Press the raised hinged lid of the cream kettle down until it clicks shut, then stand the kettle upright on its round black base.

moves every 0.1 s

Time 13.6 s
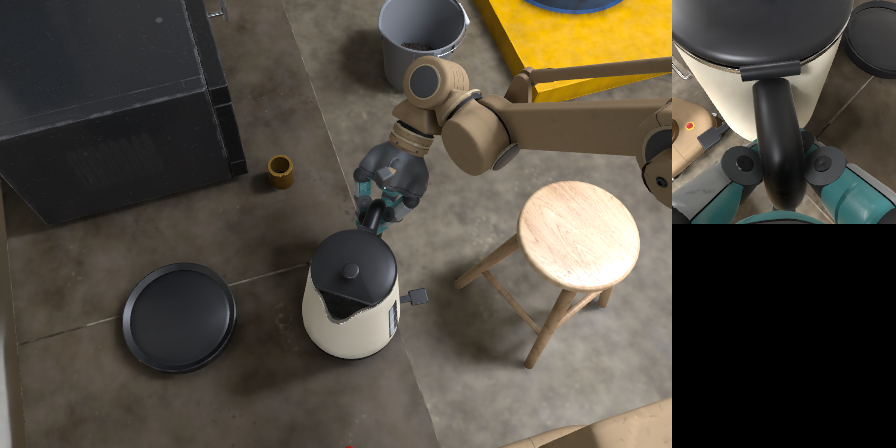C565 R520721355461568438439532573038t500492618i509505620m441534620e587619324

R500499500500499500500t500520482i475486472
Ri476486474
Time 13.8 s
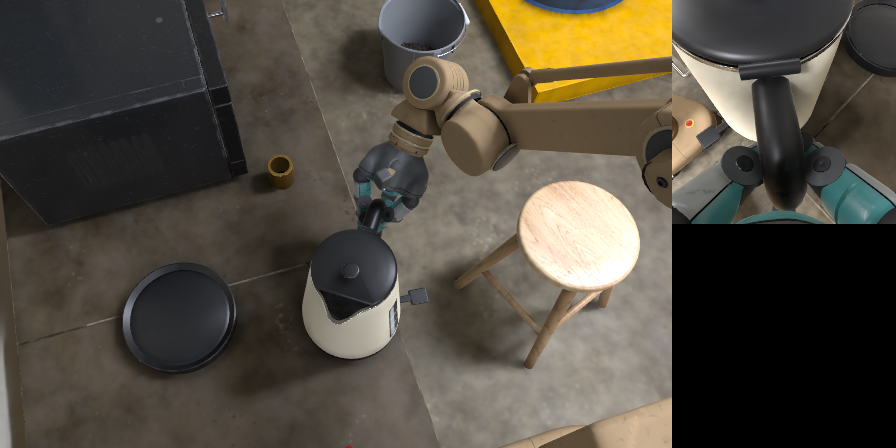C565 R520721356462570439439531573033t500493617i508505619m444533621e587619324

Rt500518484m532482496
Rm530483496
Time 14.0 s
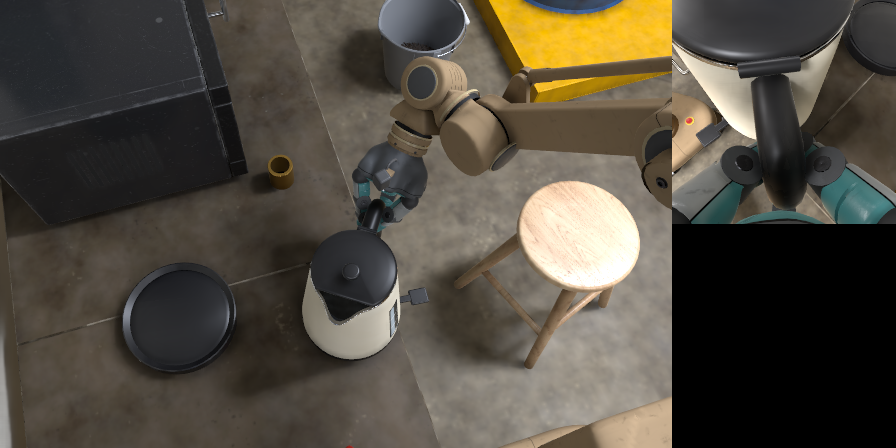C565 R520721356462570440439530573033t500493617i509505619m445532621e587619324

hold
hold
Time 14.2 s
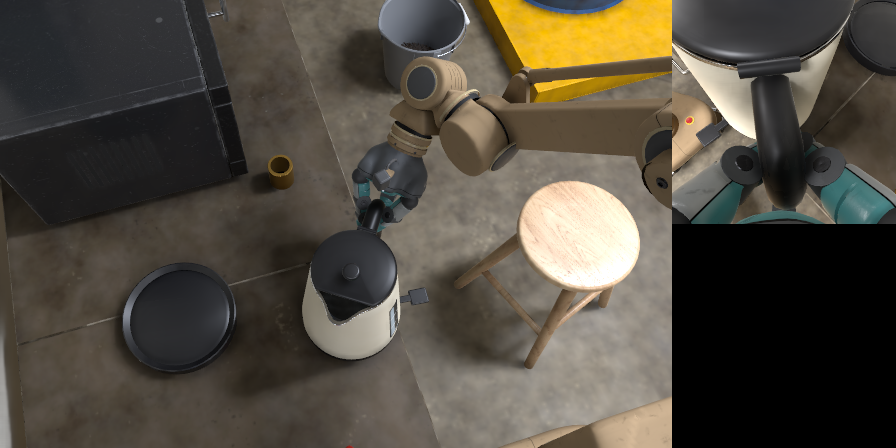C565 R520721356463570440439530573033t500493617i509505619m445532621e587619324

R501493500
R501488500t501517485
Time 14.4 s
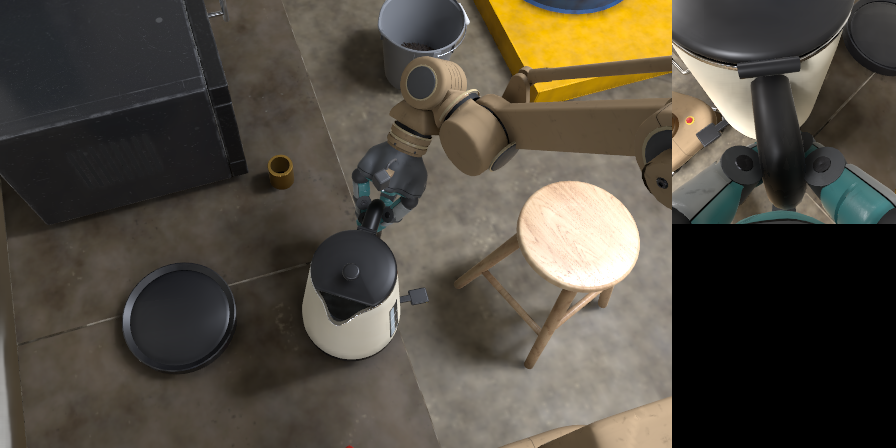C565 R520721356463570440439530573033t500493617i509505619m445532621e587618324

R502480500
R502474500
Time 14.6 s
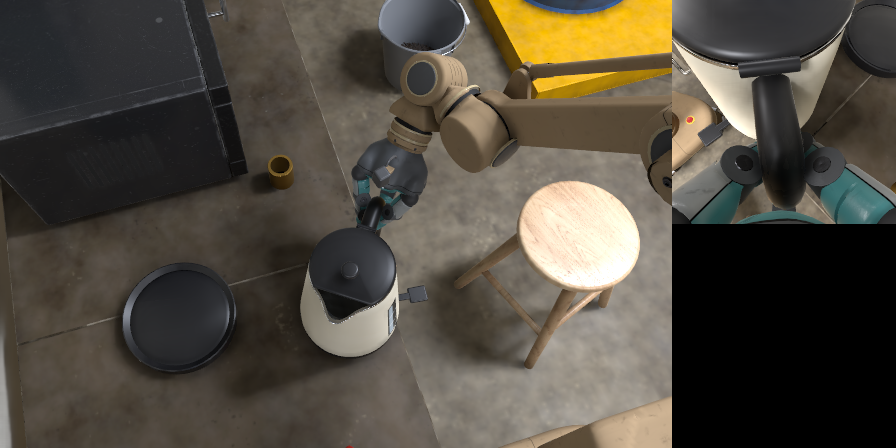C565 R519719356463571440439530573033t500493617i508505619m445532621e588616323

R502473501
R502480501
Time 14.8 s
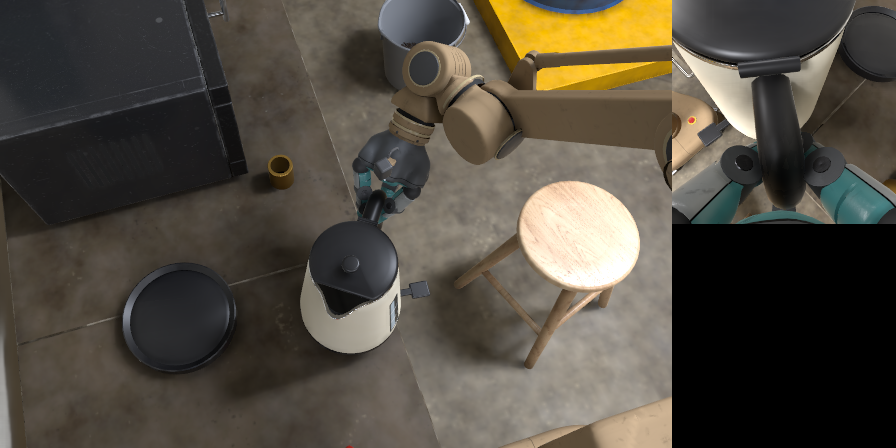C565 R520714356463571440439530573033t500493618i508505619m445532621e589613321

R502489501t501517485i477486475
hold
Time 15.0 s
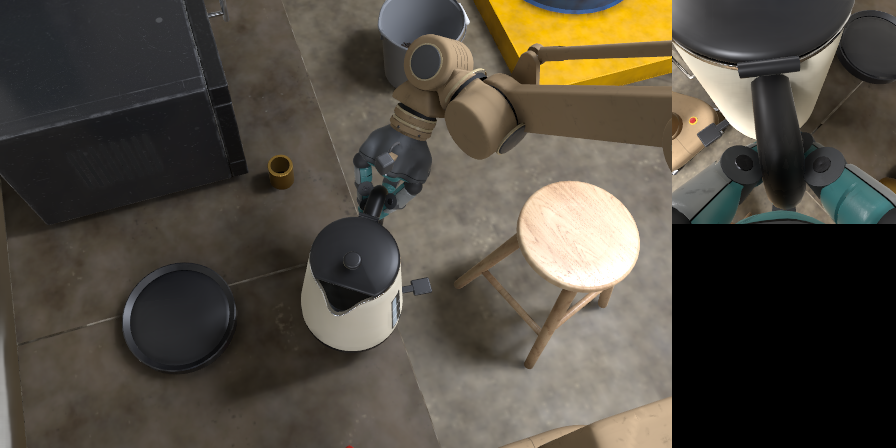C565 R520711356463571440439530573033t500493618i508505619m445532621e589612321

hold
Rt501517485i478486475m529484496
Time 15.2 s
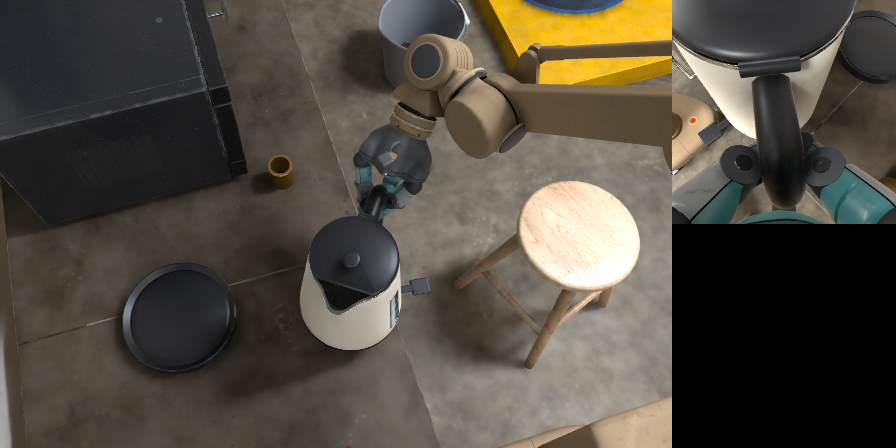C565 R520711356463571440439530573033t500493617i508505619m445532621e589612321

R501496500496501501500t501517485i478485475
R497495499496502501500t502517485i478485475
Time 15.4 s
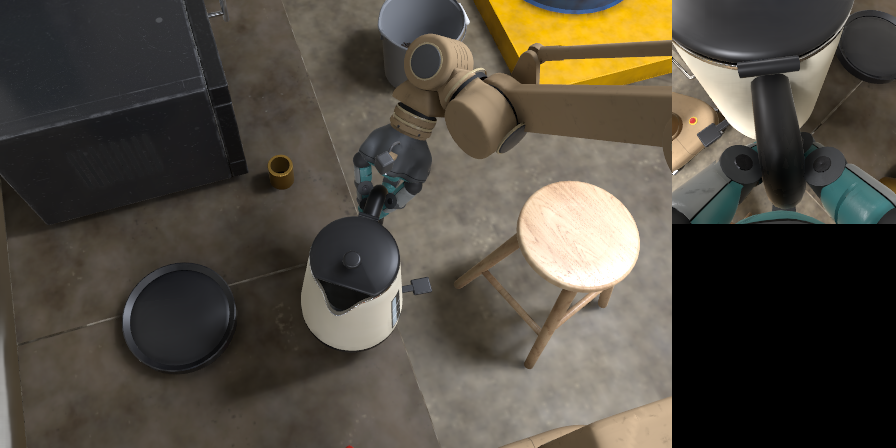C565 R520711356462571440439530574033t500493617i508505619m445532621e589612321

R492494498496504501500t502517486i478486476
R484493495496508501500t502517486i478485476
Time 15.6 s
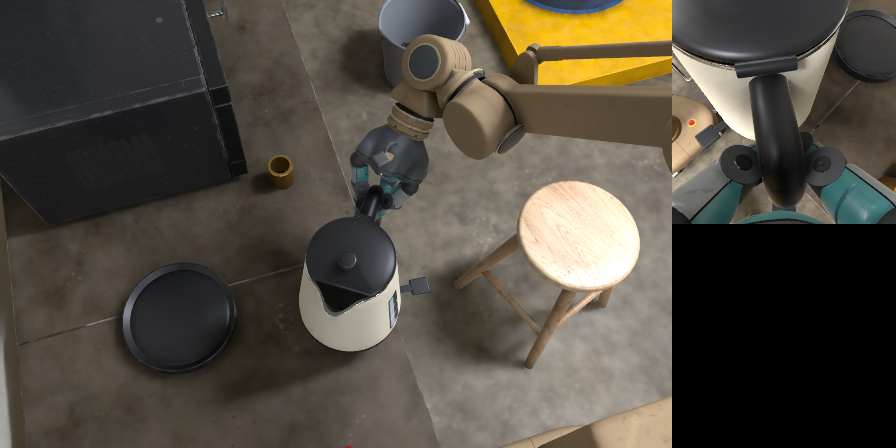C565 R519710356462571441441530575033t500493617i508505619m445532621e589611320

R477491494496511501500t502517486i479485476
R469490492496515502500t502517485i478485475
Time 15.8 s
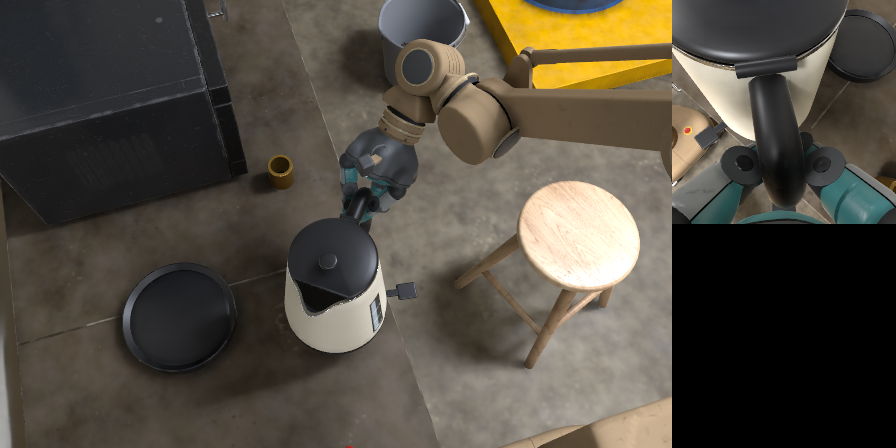C565 R514710355458571443446530578033t500492618i509505619m445532621e588611318

R463490490496518502500t502517485i478485475
R460491489496519502500t502517485i479485476
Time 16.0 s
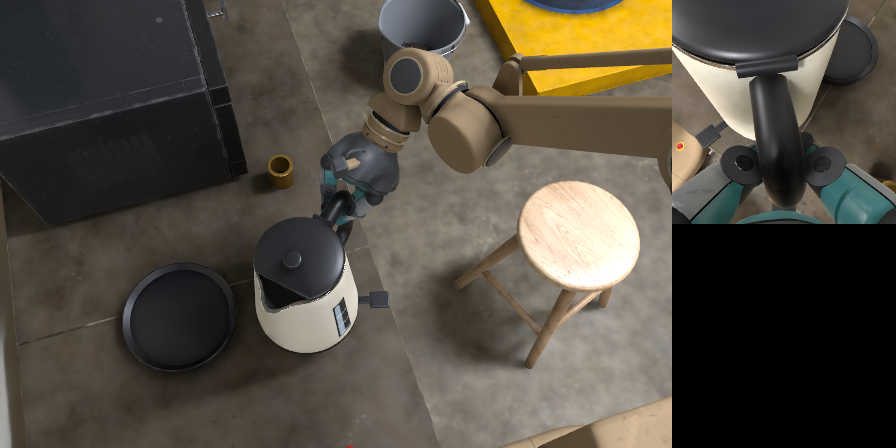C565 R504708353450571450458531586033t500493618i508505619m445532621e586609316

R459493488496519502500t502517486i479485476m528484496
R458496487496519502500t502516486i479485476
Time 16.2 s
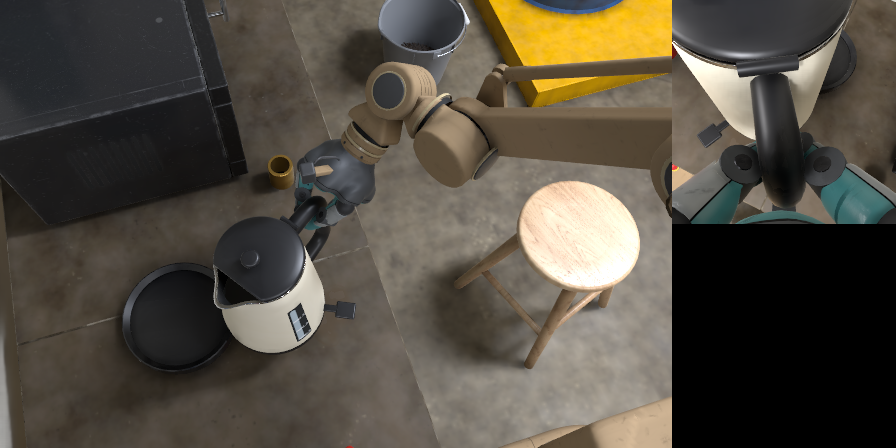C565 R497708351445571455468531589033t500493618i508505619m445532621e583609312

R458499486496519502500t502516486i480485477
R458502486497518502500t503517486i480485477
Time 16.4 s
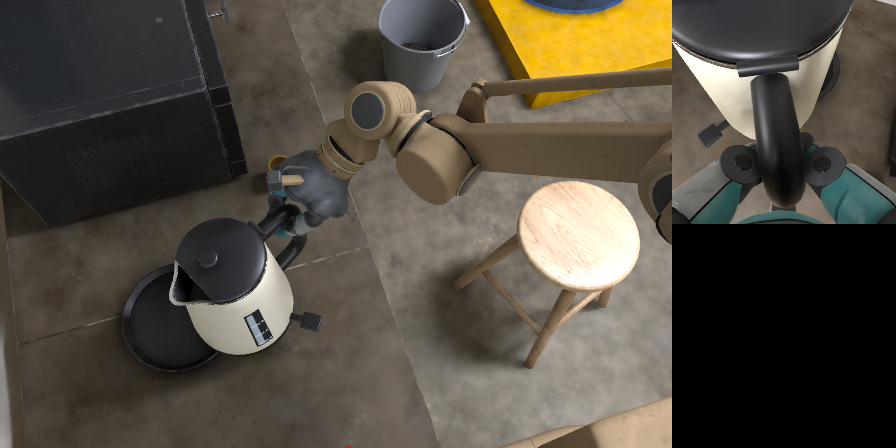C565 R485708347439571465484532593033t500492618i508505619m445532621e580609309

R459503486497518503500t503516486i480485477m527485497
R465502487497516503500t503516486i480485477
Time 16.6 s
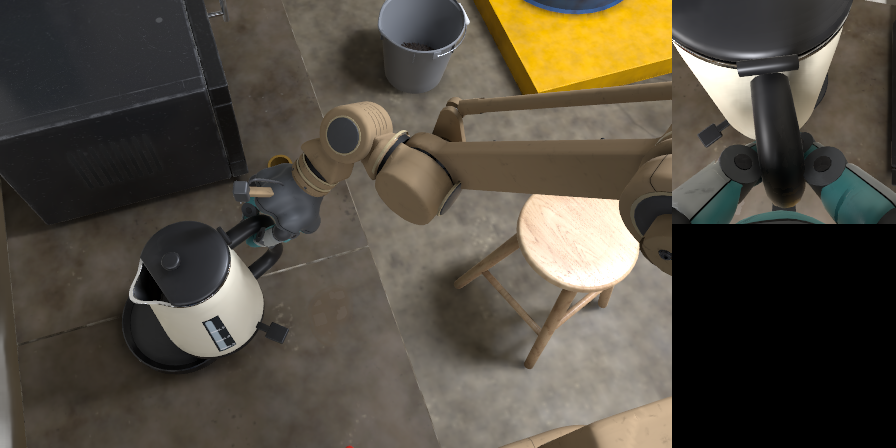C565 R476710345436571473496532595033t500492618i508505619m445532621e576610306

R473501489497513503500t503517486i480485477
R483499493498509504500t503516486i480485477
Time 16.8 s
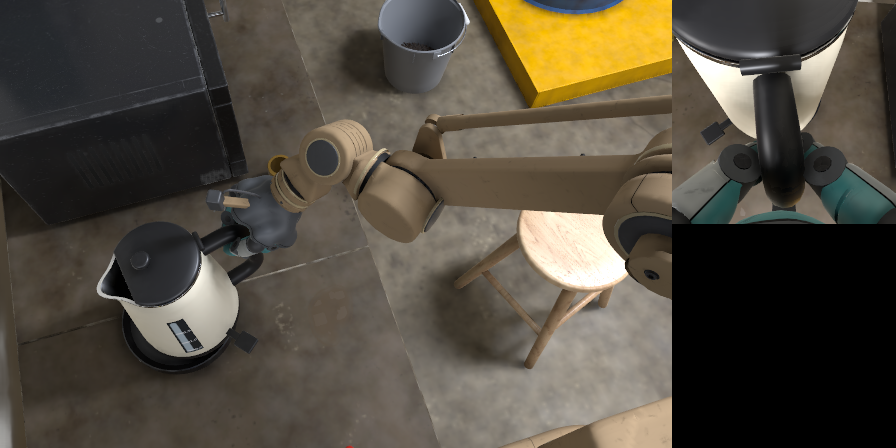C565 R469711342433572479505533594033t500492618i508505619m445532621e573612304

R491498496498505504500t503516486i480485477m526485497
R497496498t503517486i480485477
